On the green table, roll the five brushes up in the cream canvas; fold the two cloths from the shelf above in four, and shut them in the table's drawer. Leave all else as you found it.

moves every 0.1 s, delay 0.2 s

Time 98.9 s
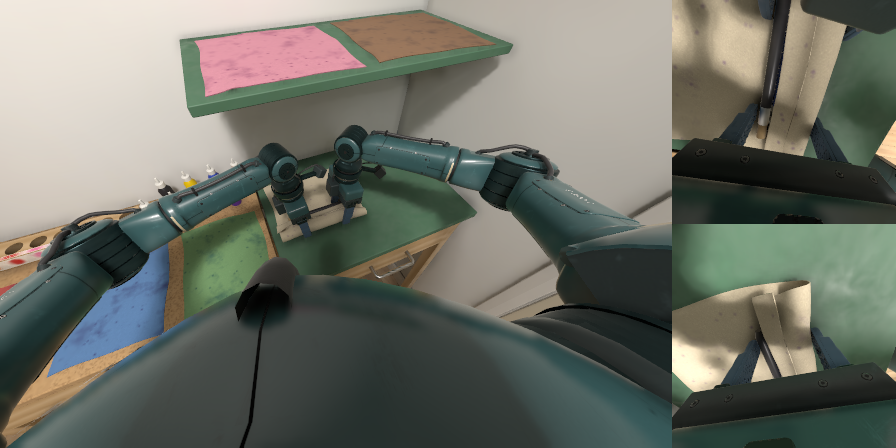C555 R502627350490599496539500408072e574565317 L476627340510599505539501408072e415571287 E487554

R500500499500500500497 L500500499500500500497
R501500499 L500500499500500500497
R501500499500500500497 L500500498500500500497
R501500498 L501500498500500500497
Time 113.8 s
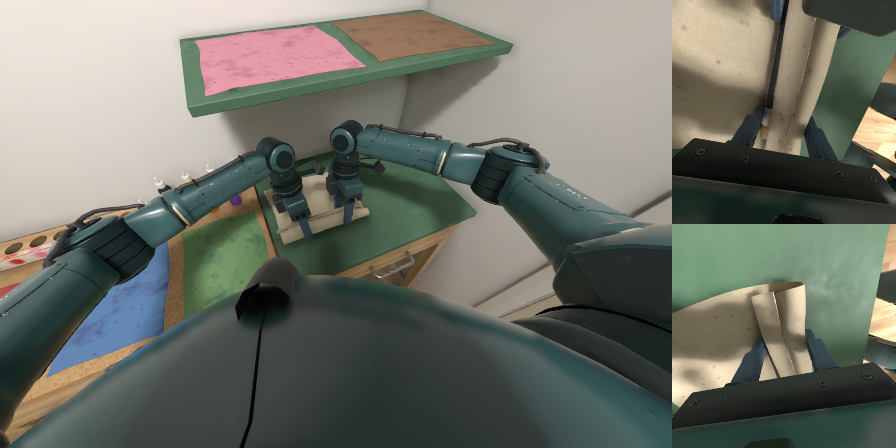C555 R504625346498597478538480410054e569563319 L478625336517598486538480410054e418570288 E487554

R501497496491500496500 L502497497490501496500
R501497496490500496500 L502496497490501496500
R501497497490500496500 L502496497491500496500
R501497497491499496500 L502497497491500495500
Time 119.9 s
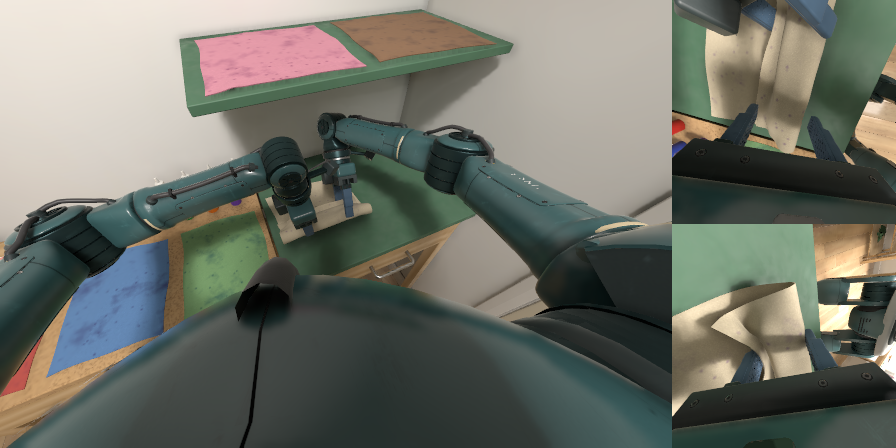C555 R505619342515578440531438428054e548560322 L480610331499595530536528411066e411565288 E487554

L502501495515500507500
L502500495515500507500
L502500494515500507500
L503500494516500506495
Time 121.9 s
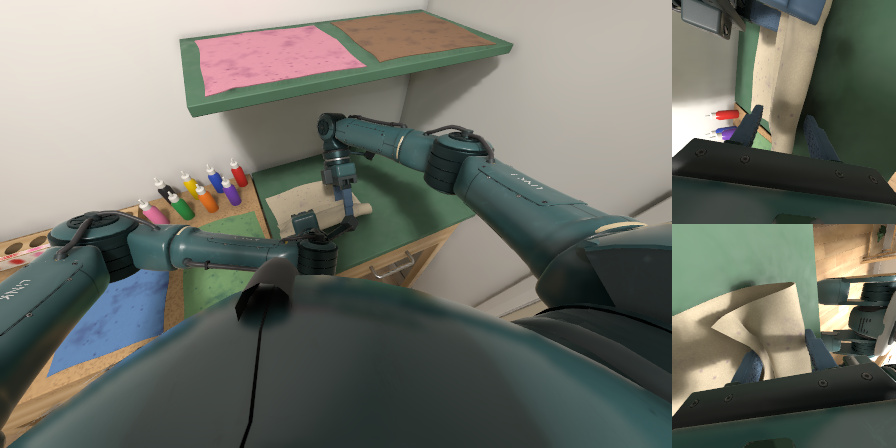C555 R505619342515578440531438428054e548560322 L480616331480564574525577441057e417569288 E487554

L496508509500500500494
L496507509
L497506508500500500489
L498504506
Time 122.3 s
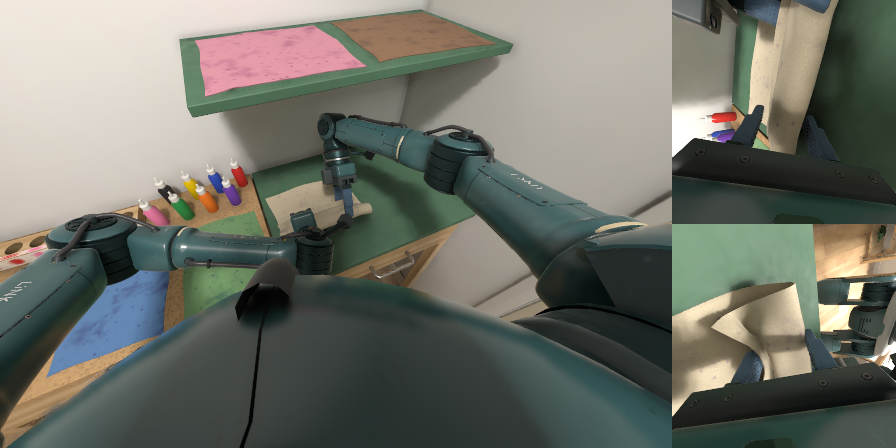C555 R505619342515578440531438428054e548560322 L478619334479564574525577441051e416569288 E487554

L498502505500500500493
L498501504
L498501503500500500496
L499501502500500500497
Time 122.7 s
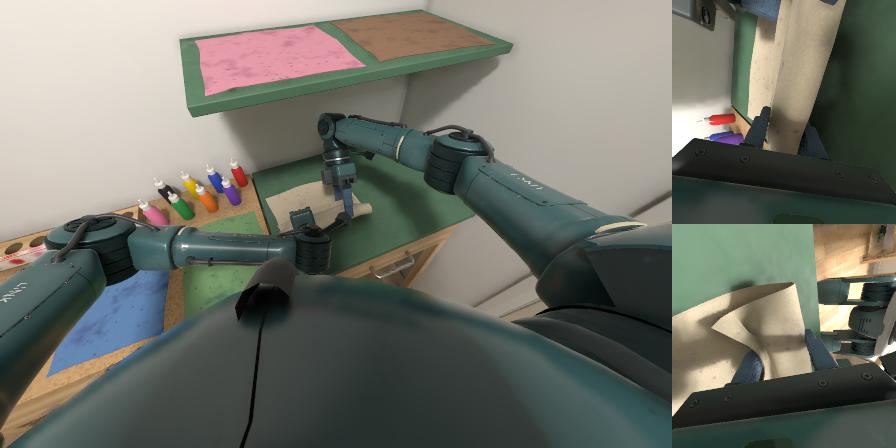C555 R505619342515578440531438428054e548560322 L477621337479564574525577441037e416570287 E487554

hold
L500500501
hold
hold
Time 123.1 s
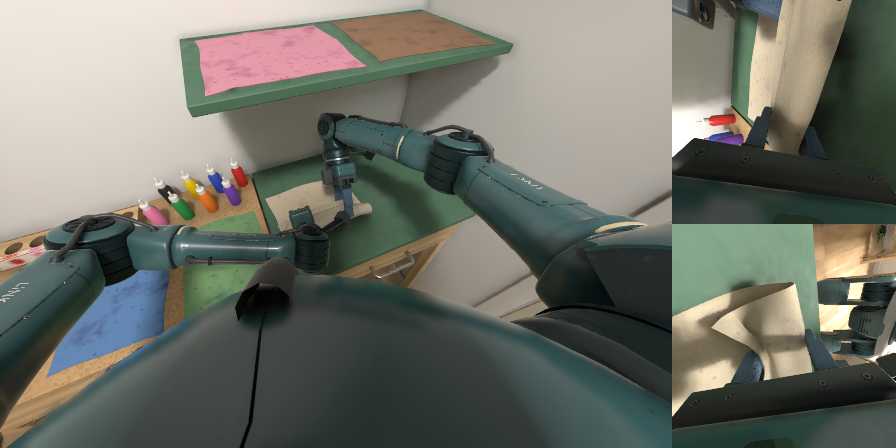C555 R505619342515578440531438428054e548560322 L477621337479564574525577441034e416570287 E487554

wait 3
L500500500500500500497
hold
L500500500500500500497
hold
L500500500500500500497
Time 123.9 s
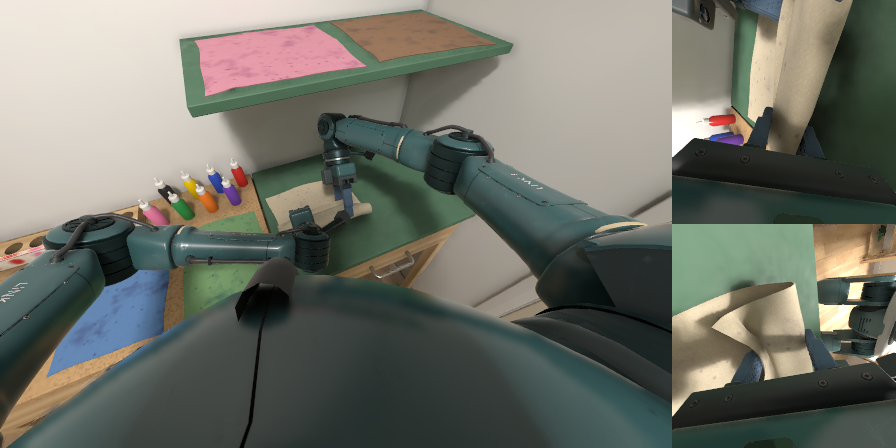C555 R505619342515578440531438428055e548560322 L477621337479564574525577441029e416570287 E487554

hold
hold
hold
hold
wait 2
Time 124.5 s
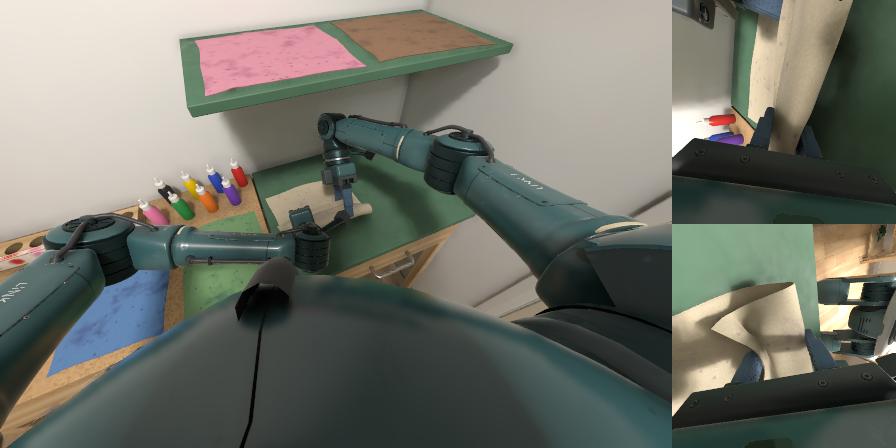C555 R505619342515578440531438428055e548560322 L477621338479564574525577441027e416570287 E487554

hold
hold
hold
hold
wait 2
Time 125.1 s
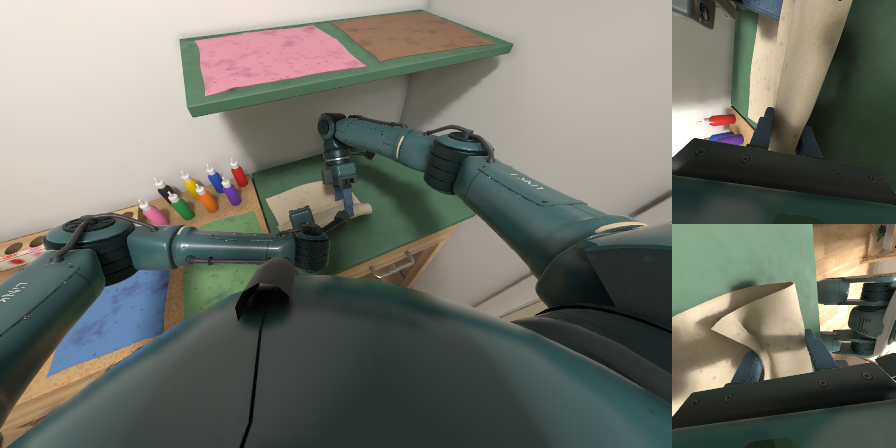C555 R505619342515578439531438428055e548560322 L477621337479564574525577441027e416570287 E487554

hold
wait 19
L500500500500500500497
hold
hold
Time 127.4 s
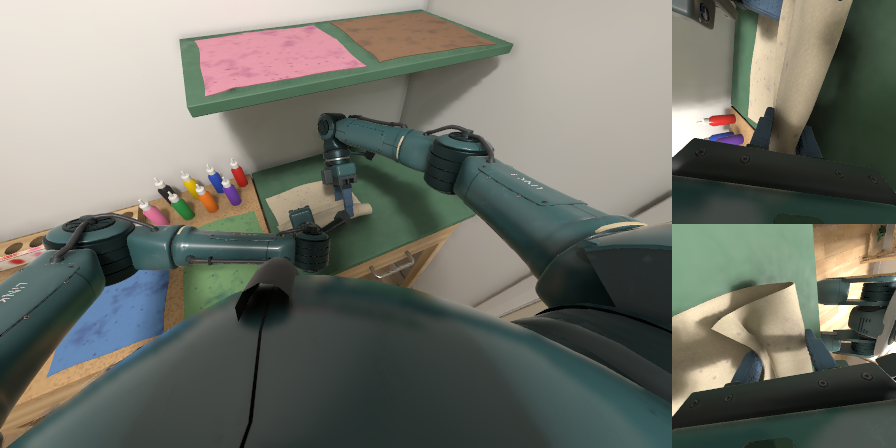C555 R505619342515578440531438428055e548560322 L477621337479564574525577441027e416570287 E487554

hold
hold
hold
R499500500501500500490
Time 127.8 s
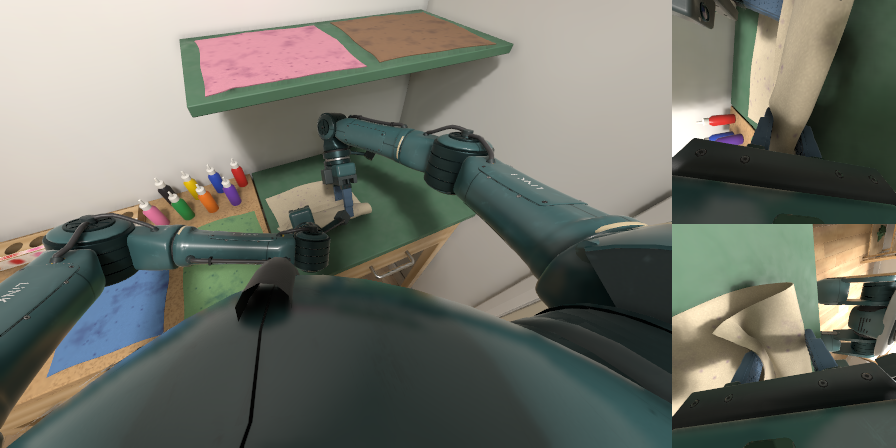C555 R505619342515578439531438428055e548560322 L477621338479564574525577441026e416570287 E487554

R499500500501500500510 L500499500500500500497
hold
R499499501500500500510
R499499502 L500500500
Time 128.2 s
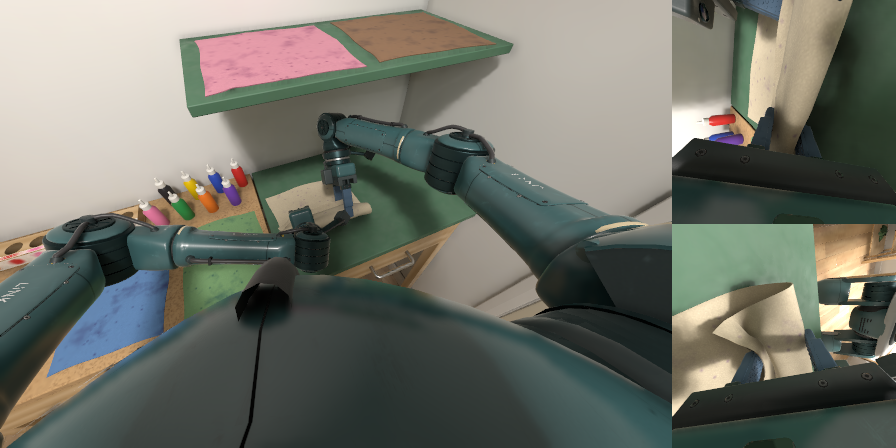C555 R505619342515579440531439427060e548560322 L477621337479564574525577441025e416570287 E487554

R499498503501501501507
R499496504502501501500
R498494505502500501506
R497493506503500501500
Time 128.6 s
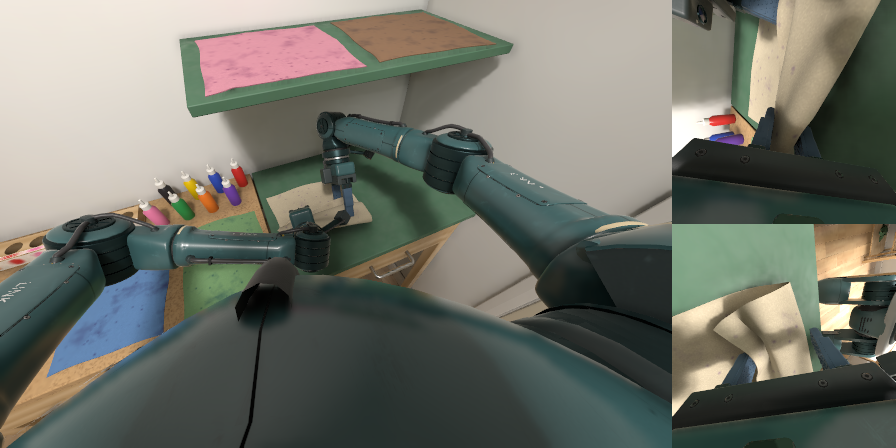C555 R505618342514579441531440427073e548559322 L477621337479564574525577441025e416570287 E487554

R497493506503500501504
R498493506504500502500
R498493505506500503500
R500492502509500504500
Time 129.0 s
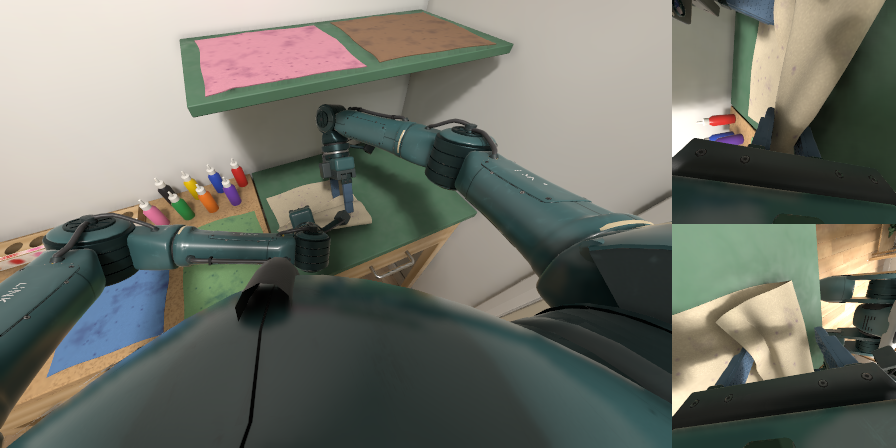C555 R504615345513581443532443425083e548557322 L477621337479564574525577441025e416570287 E487554

R500491500511500505500
R500490499513500506500
R500490499514500506497
R501492498514500506500
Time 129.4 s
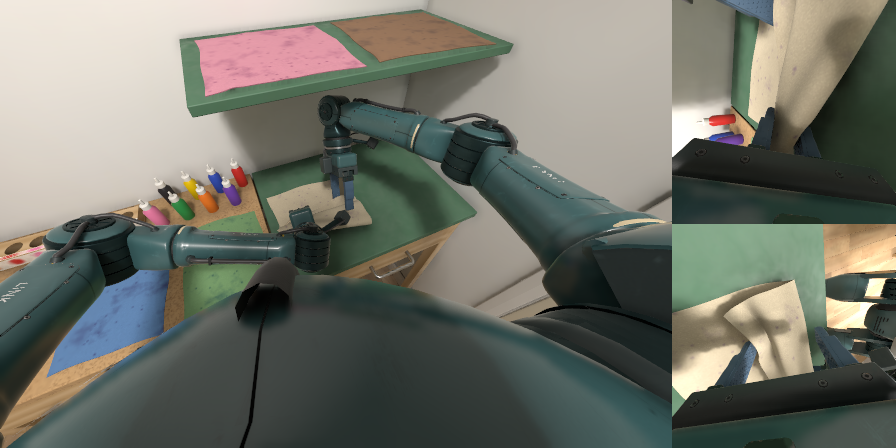C555 R503612346507590456535457417083e560555323 L477621337479564574525577441025e416570287 E487554

R501494498514500506500
R502497497514500506500e528496495
R502499495515500506497
R503501494515500507500
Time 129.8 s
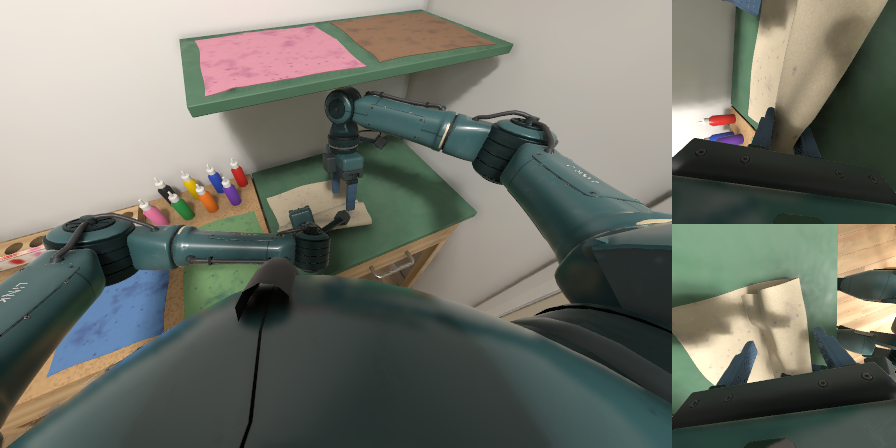C555 R503609345500596474538476411080e569554322 L477621337479564574525577441025e416570287 E487554

R502501494516500507500
R503501494516500507500
R502501494516500507497
R503501494516500507500
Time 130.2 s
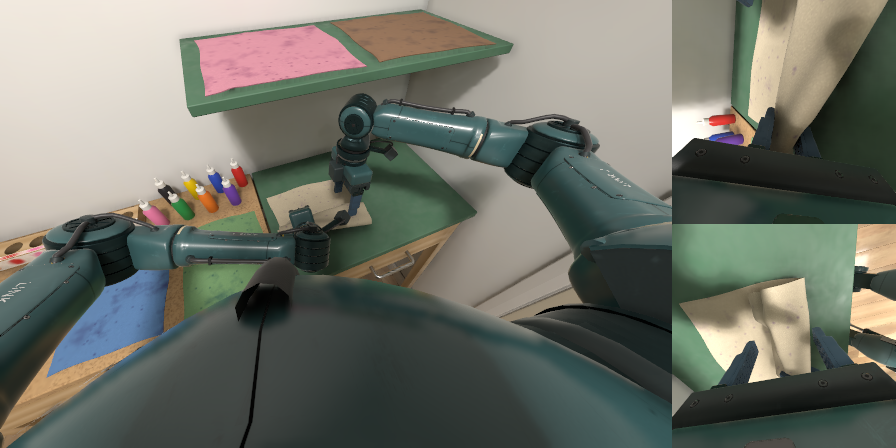C555 R504609343489599500539504408077e583554318 L477621337479564574525577441025e416570287 E487554

R503501494516500507500
R503500494516500507500
R502500494516500507497
R502500494516500506500
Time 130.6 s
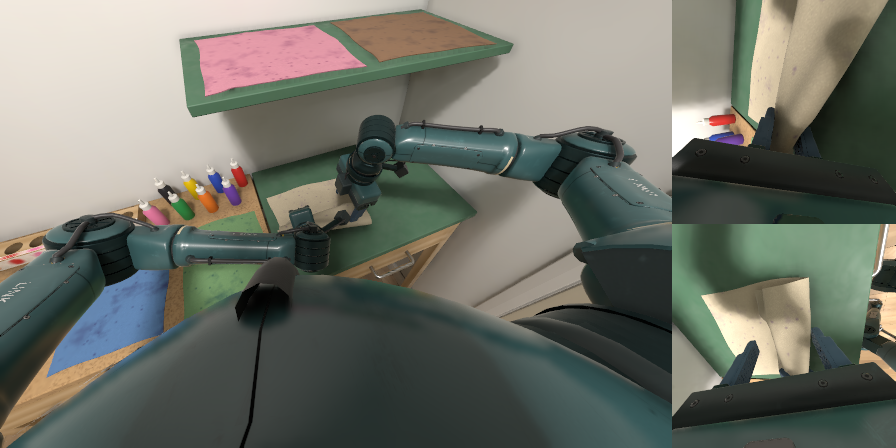C555 R506609340479595523537529412074e592556312 L477621337479564574525577441025e416570287 E487554

R502501495515499506497
R502504497514499506500
R500507500514500506500
R499509502513500506500
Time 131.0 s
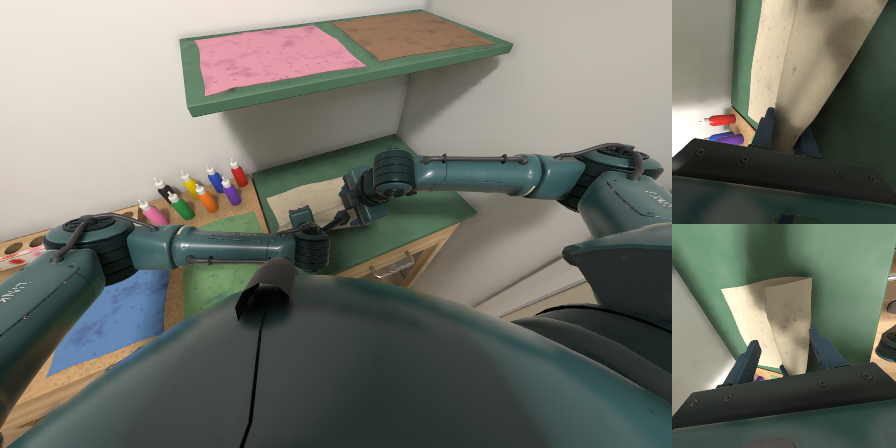C555 R507609338470585543534552422068e599559307 L477621337479564574525577441025e416570287 E487554

R499510503511500505497
R499508503508500503500
R499505502505500502500
R499503501
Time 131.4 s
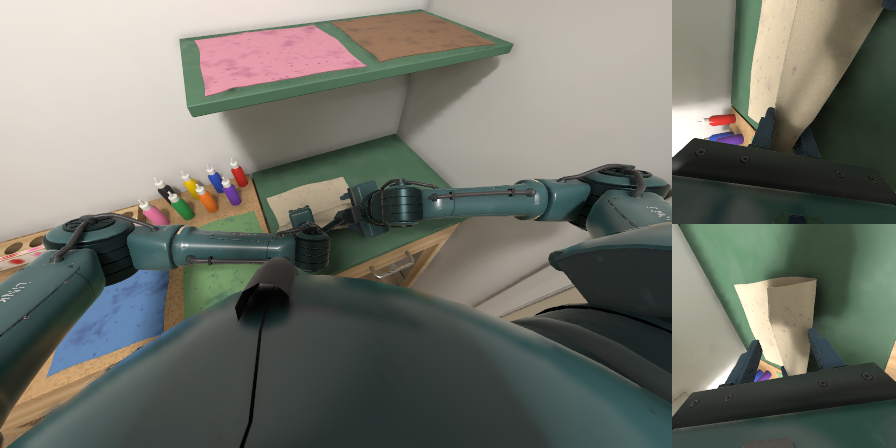C555 R506613339464574557529567432065e601564303 L477621337479564574525577441025e416570287 E487554

hold
R500500500
hold
hold
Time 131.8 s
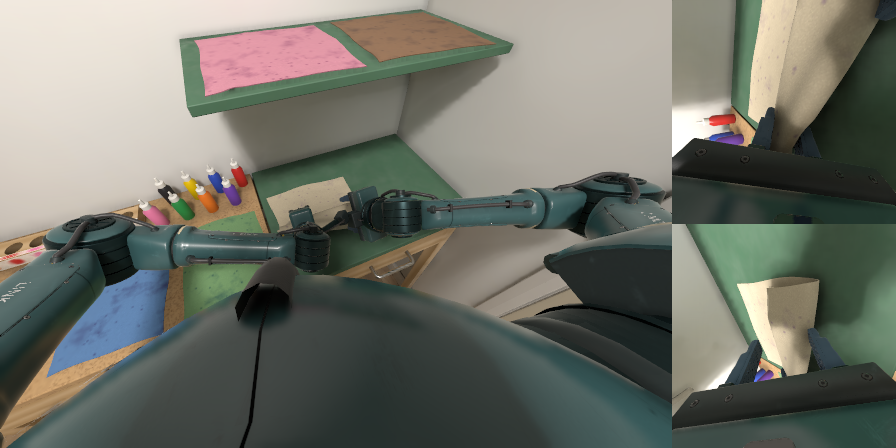C555 R506614339463571559528570434065e601565302 L477621337479564574525577441025e416570287 E487554

hold
hold
hold
hold
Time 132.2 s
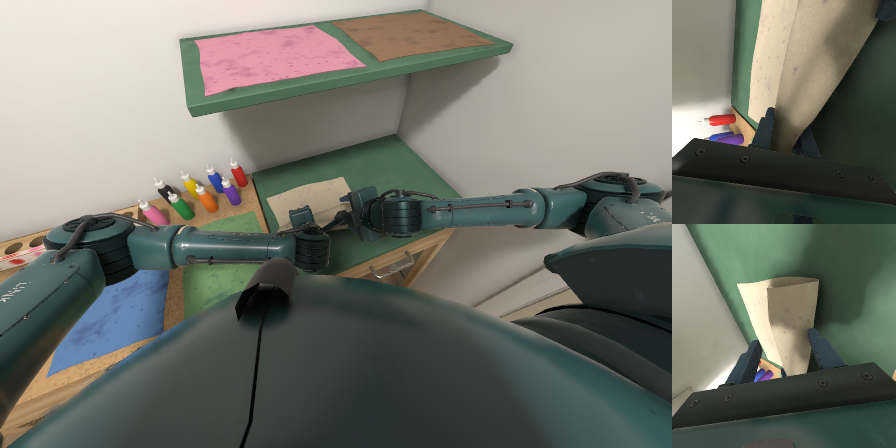C555 R506614339463572559528569434065e601565302 L477621337479564574525577441025e416570287 E487554

hold
hold
hold
hold
hold
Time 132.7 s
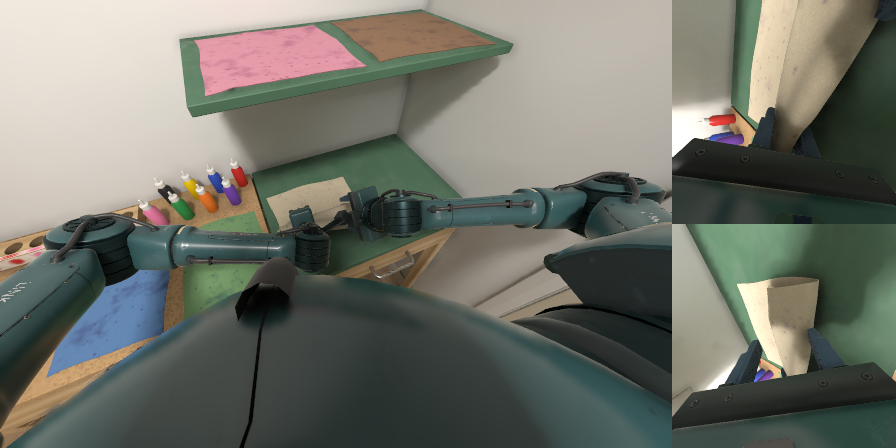C555 R506614339463572559528569434065e601565302 L477621337479564574525577441025e416570287 E487554

hold
hold
L500500500500500499497
hold
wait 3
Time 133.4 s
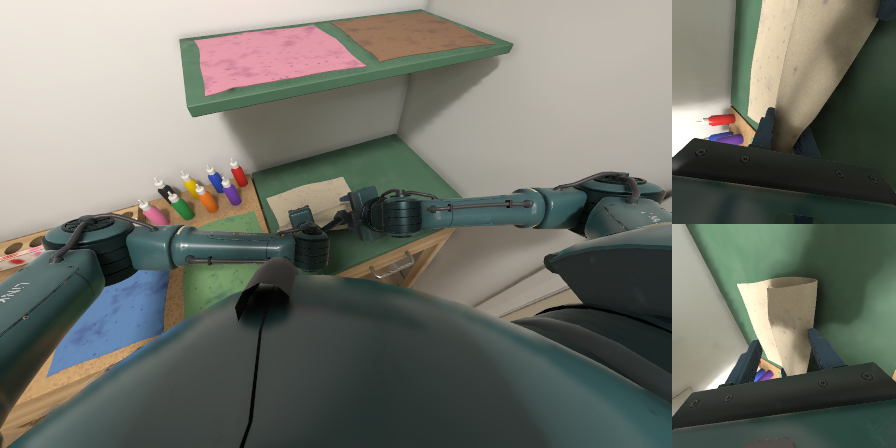C555 R506614339463572559528569434065e601565302 L477621337479564574525577441025e415570287 E487554

hold
hold
hold
hold
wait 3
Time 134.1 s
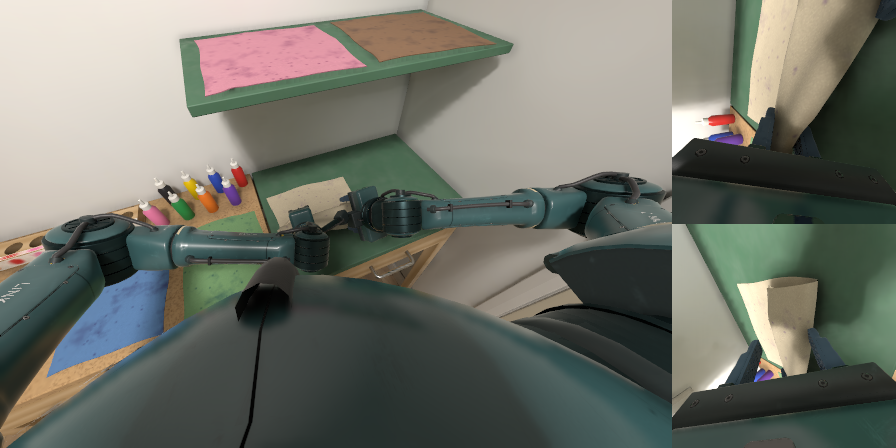C555 R506614339463572559528569434065e601565302 L477621337479564574525577441024e415570287 E487554

hold
hold
hold
hold
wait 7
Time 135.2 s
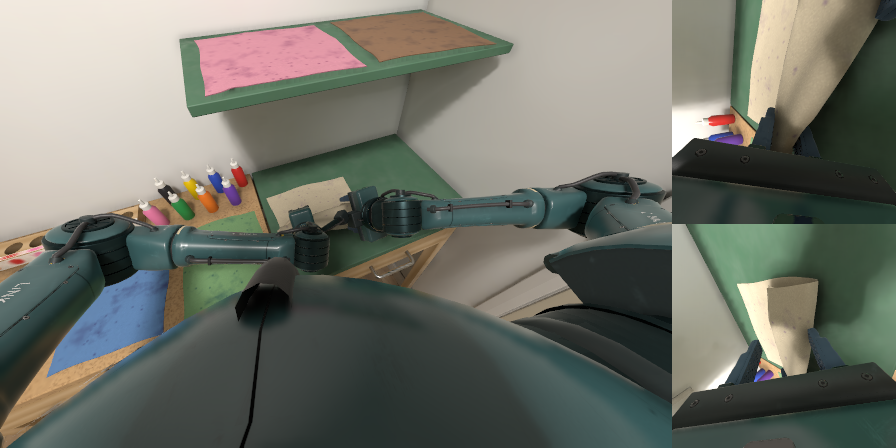C555 R506614339463572559528569434065e601565302 L477621337480564574525577441024e415570287 E487554

hold
hold
hold
hold
hold
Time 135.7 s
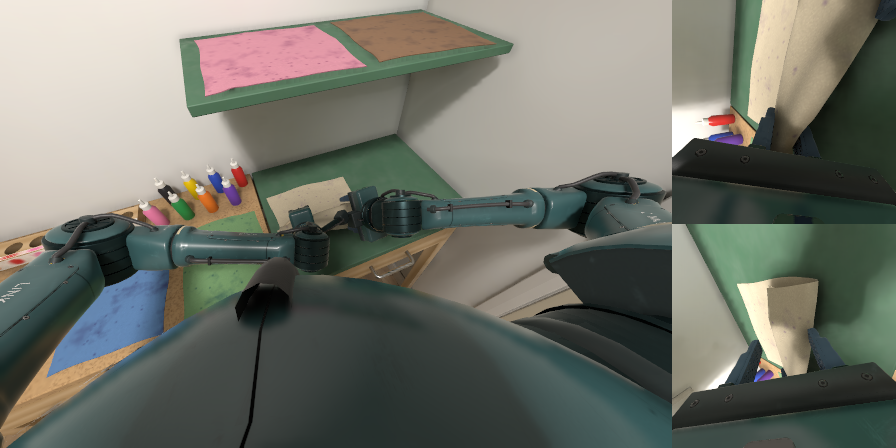C555 R506614339463572559528569434065e601565302 L477621337480564574525577441024e415570287 E487554

hold
hold
hold
hold
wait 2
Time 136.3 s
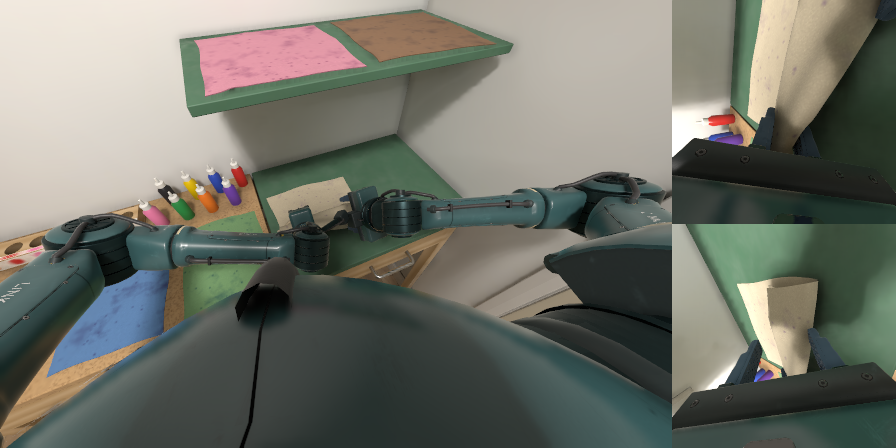C555 R506614339463572559528569434065e601565302 L477621337480564574525577441024e415570287 E487554

hold
hold
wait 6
L500499500499500500500
R500499500499500499500e499496503 L501500499498500499500
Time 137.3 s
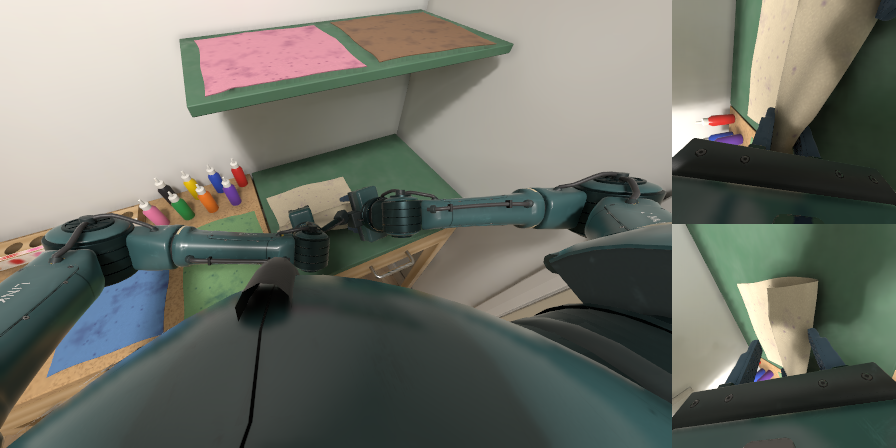C555 R506614339463572559528569434065e601565302 L477621337480564574525577441024e415570287 E487554

R500499500497500498506e497494505 L501501499496500498500
R499497499493500497500e496492508 L501503499492500496500
R498496499491500497507 L500503499488500495500
R498495500489500496500 L501503498486500494500e493494500
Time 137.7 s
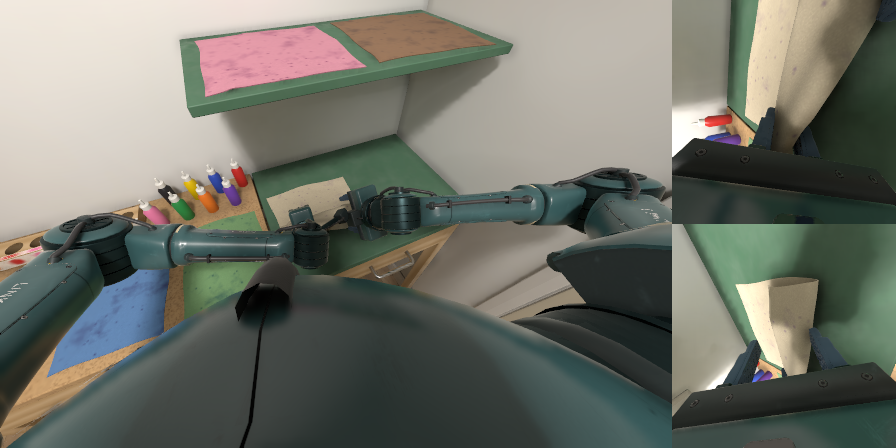C555 R506613339465575556530565431071e600563304 L477622337481569570527572436024e415569287 E487554

R499496500488500495504 L501503497486500493500
R499497500488500494500 L501504497486500493500
R499498500488500494500 L501504498485500493500
R498500501487500495500 L502504498485500493500
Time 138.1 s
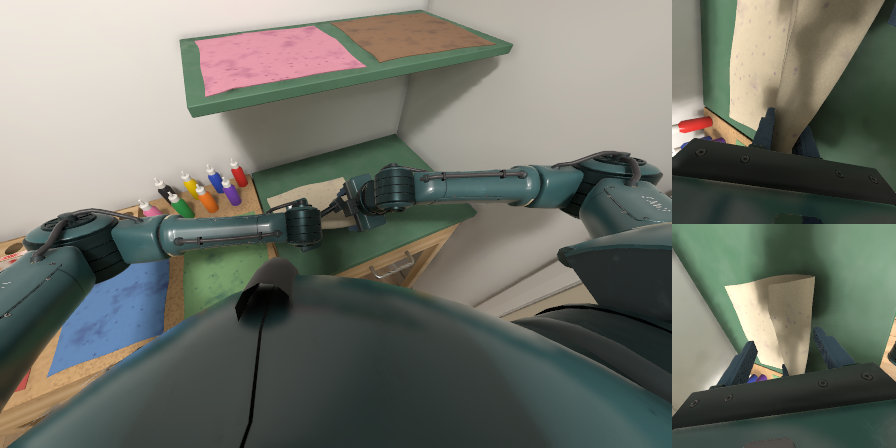C555 R505612339470584544533553422079e598560308 L477623336487582556533557424024e413568287 E487554

R498503502487500495504 L502503497485500493500
R499505503487500494500 L501504497485500493500
R499505503487500494500 L501504497486501494500
R499505503487500494500 L501503497486501494500
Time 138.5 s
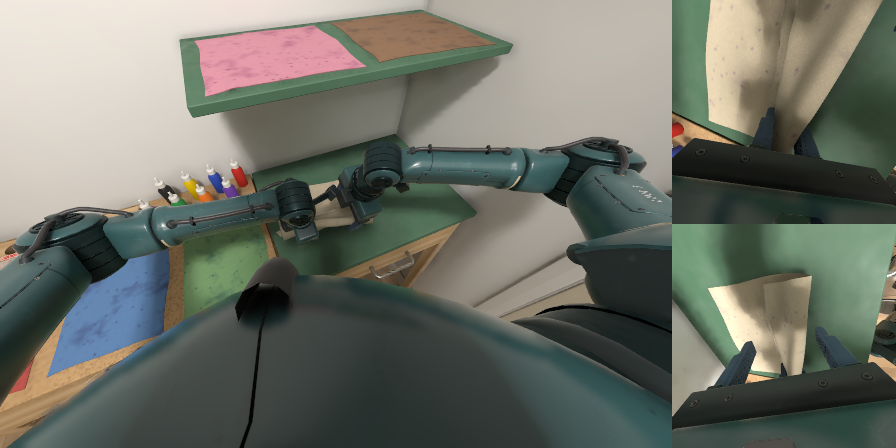C555 R505613339477593528537535414083e593557312 L478625335496593537537535414024e411567287 E487554

R499504503488500495500 L502502497487500494500
R499502502491500496500 L502502498490500495500
R499501501494500498503 L501501498493500497500
R500501500497500499500
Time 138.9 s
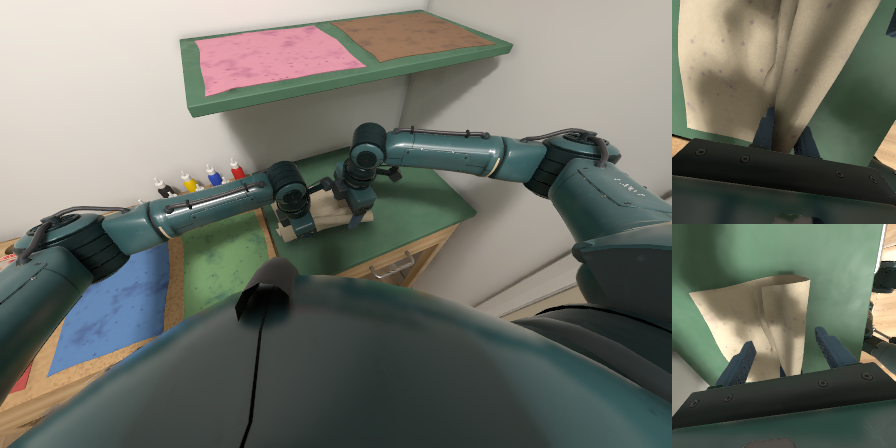C555 R504614341485599509539514409083e585556316 L478626334505598516539513409024e411568287 E487554

hold
hold
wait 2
R500503501498501499500
R499505501497501499503
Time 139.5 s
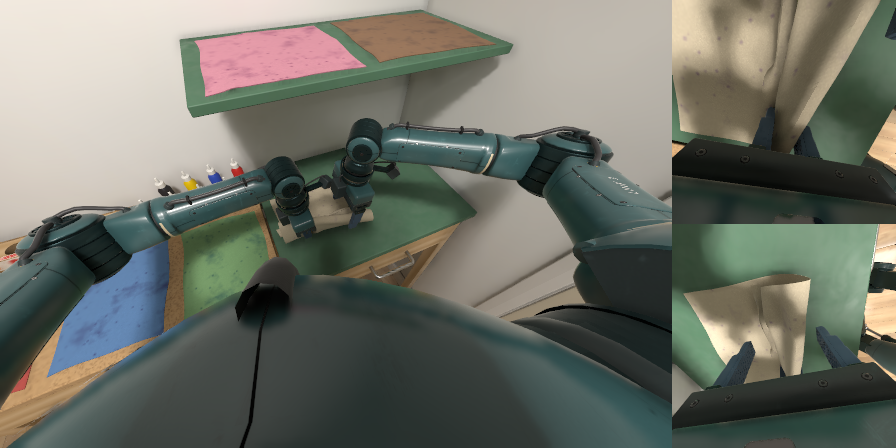C555 R504615341486599506540511409086e584556316 L478626334506599514539510409024e412568287 E487554

R499508502496500498500
R499510502496500498503
R499511502497500499500
R500511501498500499500
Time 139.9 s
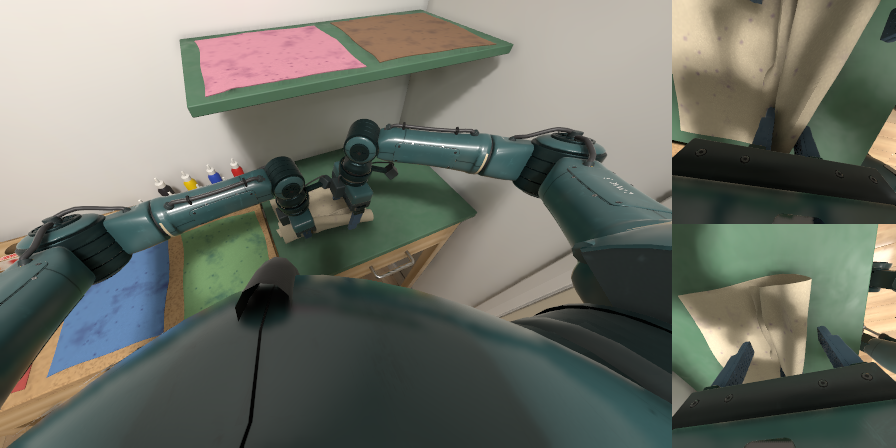C555 R504617341488599502539507408089e583557317 L478626334506599514539510409024e412568287 E487554

R500511501
R500511500
R500510500
R500510500
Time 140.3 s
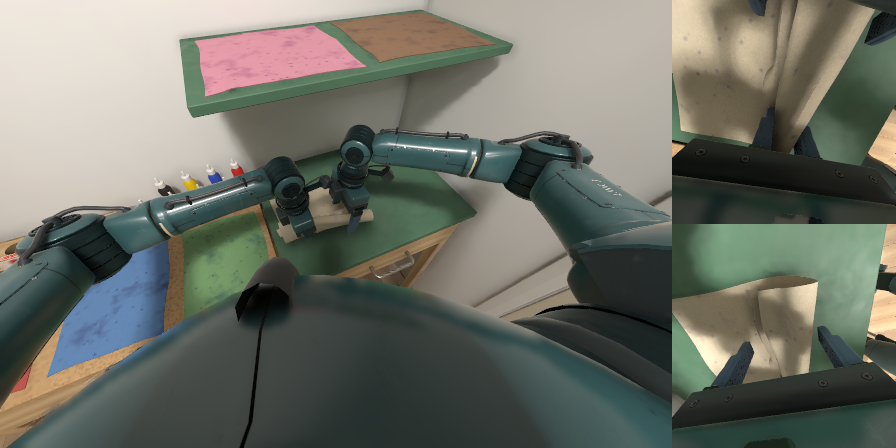C555 R504621342489599499539503408090e580559317 L478626334506599514539510409024e412568287 E487554

R500508501
R500506500
R500503500
hold
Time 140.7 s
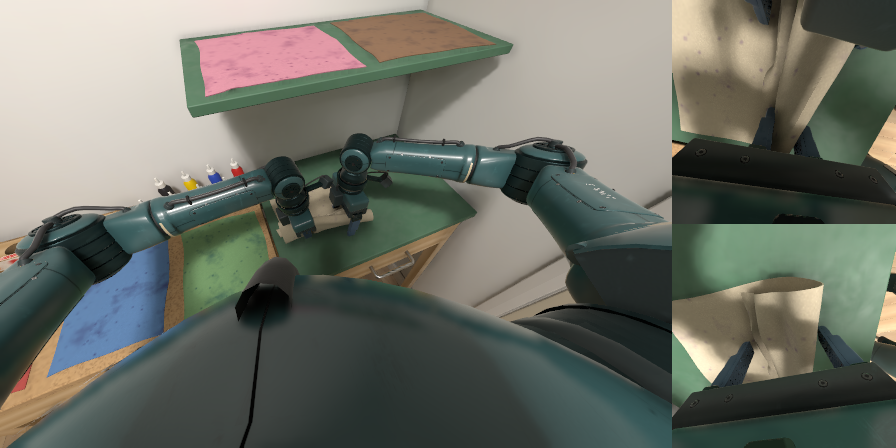C555 R504625342489599499539503408090e580561317 L478626334506599514539510409024e412568287 E487554

hold
R500500500500500500497
hold
R499500501501500501497
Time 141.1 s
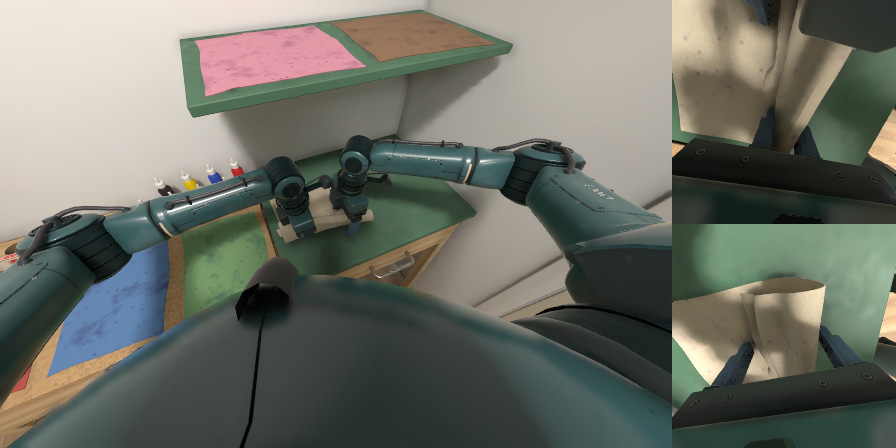C555 R504626342489599499539503408090e580561317 L478626334506599514539510409024e412568287 E487554

hold
R499500501501501501497
hold
R500500501500500500497
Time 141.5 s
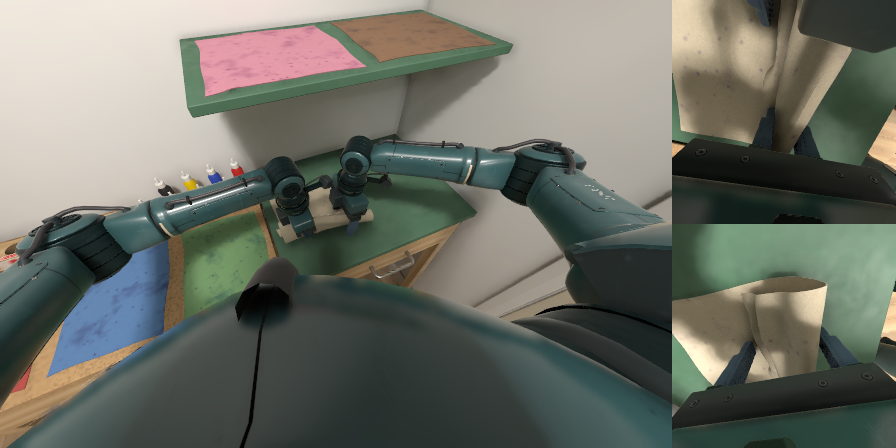C555 R504626342488599500539505408081e580561316 L478626334506599514539510409024e412568287 E487554

hold
R500500500500500500497
hold
R500500500500500500497
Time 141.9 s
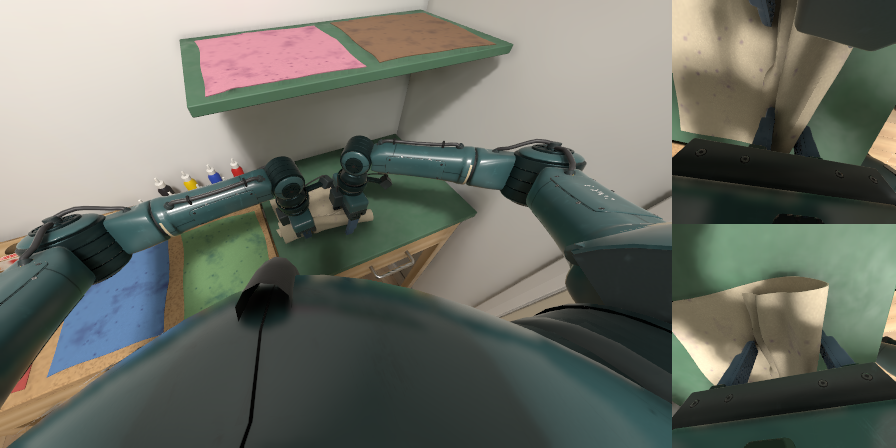C555 R503626342488599500539505408075e580561316 L478626334506599514539510409024e412568287 E487554

R500500500
R500500500500500500497
hold
R500500500500500500497
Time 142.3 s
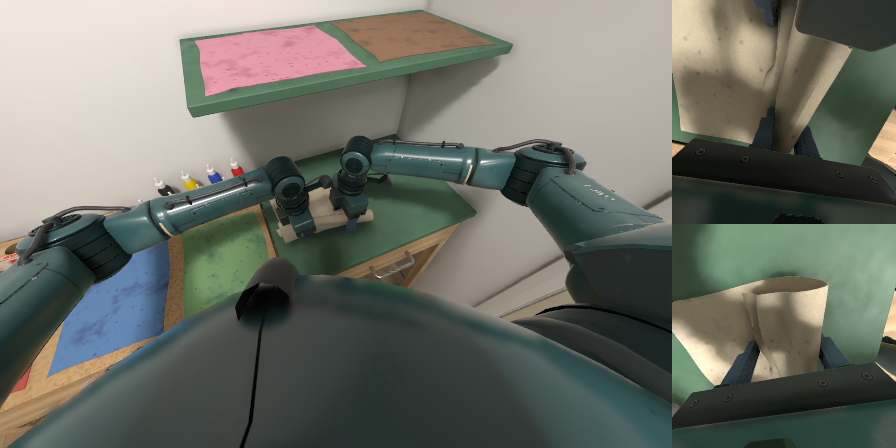C555 R503626342488599500539505408069e580561316 L478626334506599514539510409024e412568287 E487554

hold
R500500500500500500497
hold
R500500500500500500497
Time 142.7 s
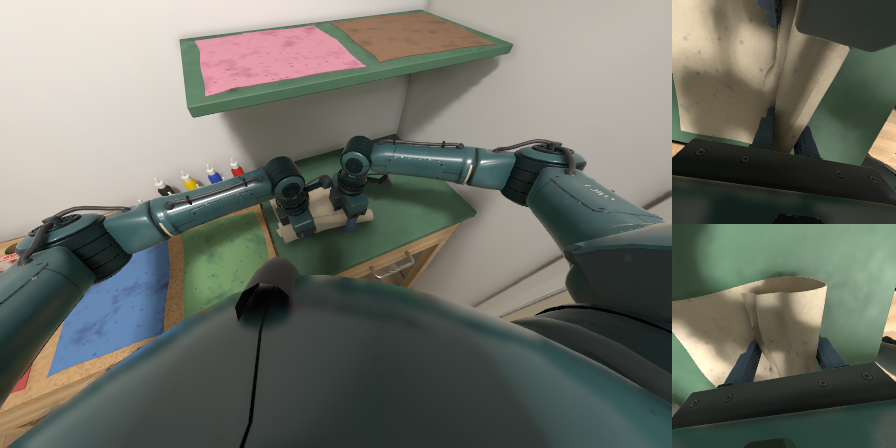C555 R503626342488599500539505408063e580561316 L478626334506599514539510409024e412568287 E487554

hold
R500500500500500500497
hold
R500500500500500500497
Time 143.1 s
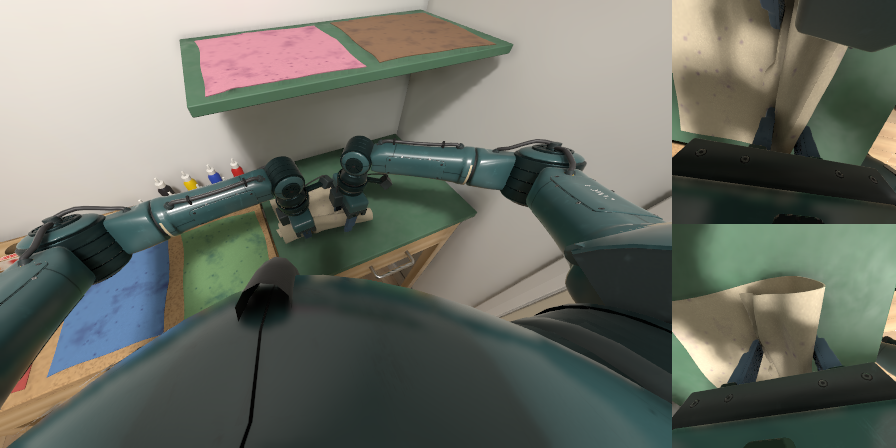C555 R503626342488599500539505408057e580561316 L478626334506599514539510409024e412568287 E487554

hold
R500500500500500500497
hold
R500500499500500500497
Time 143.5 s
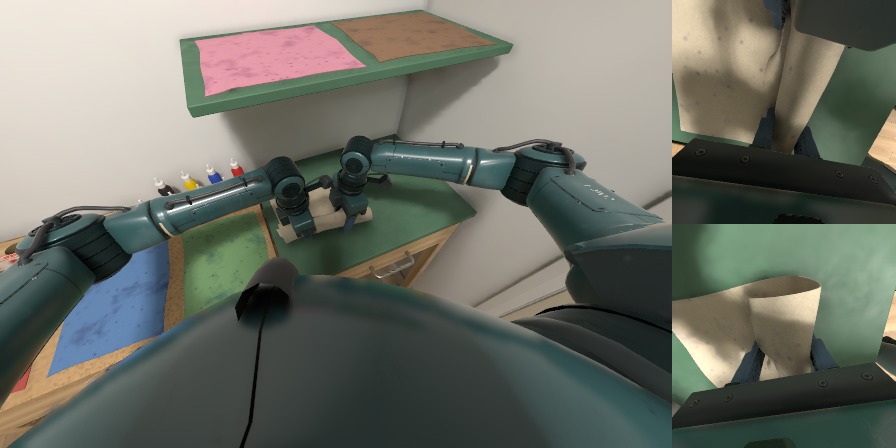C555 R503626342488599501539505408052e580561316 L478626334506599514539510409024e412568287 E487554

hold
R500500500500500500497
hold
R500500500500500500497
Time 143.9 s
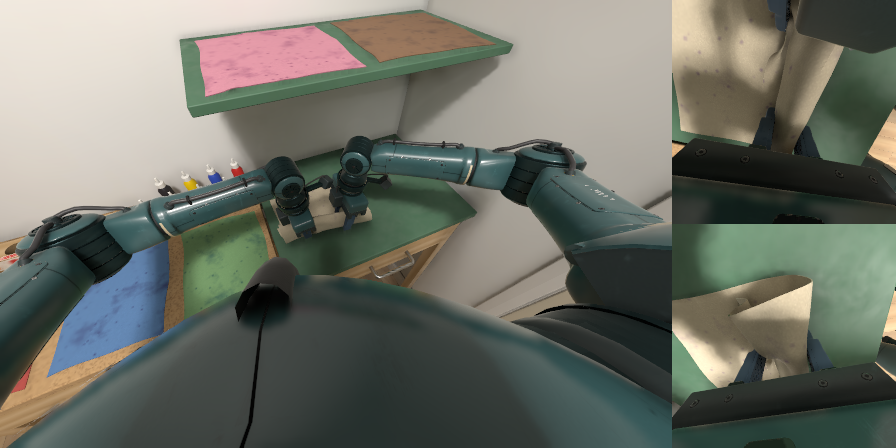C555 R503626342488599501539505408046e580561316 L478626334506599514539510409024e412568287 E487554

hold
R501500500500500500497
hold
R500500500500500500497
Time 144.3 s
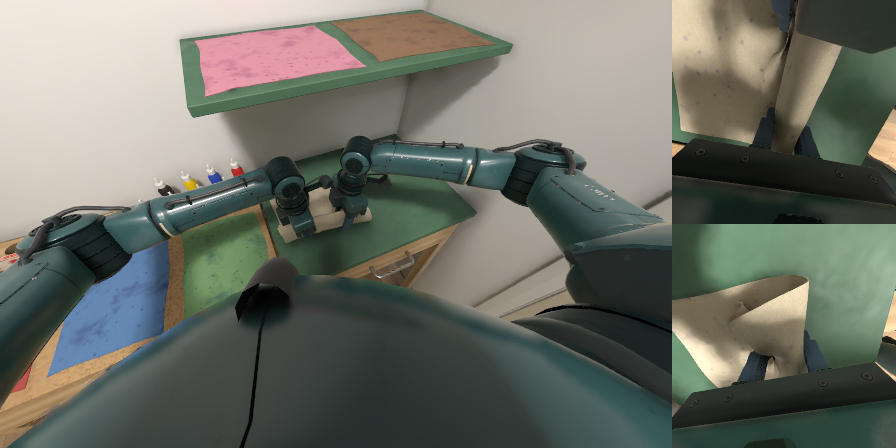C555 R503626342488599501539505408040e580561316 L478626334506599514539510409024e412568287 E487554

hold
R500500500500500500497
hold
R500500499500500500497
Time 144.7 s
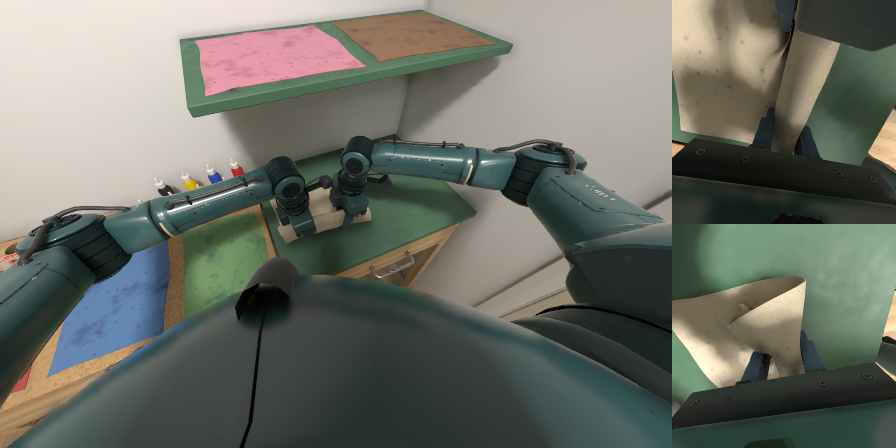C555 R503626342488599501538505408034e580561316 L479626334506599514539510409024e412568287 E487554

hold
R500501499500500500497
hold
R500500500
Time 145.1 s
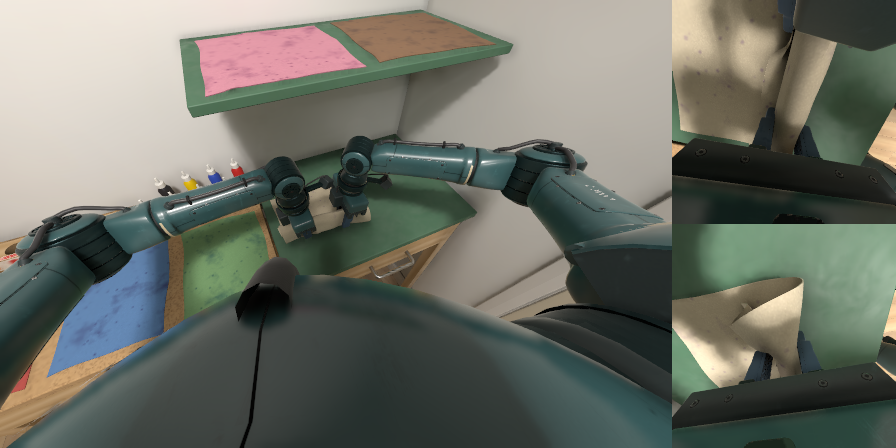C555 R503626342488599501538506408029e580561316 L479626334506599514539510408024e412568287 E487554

hold
hold
hold
hold
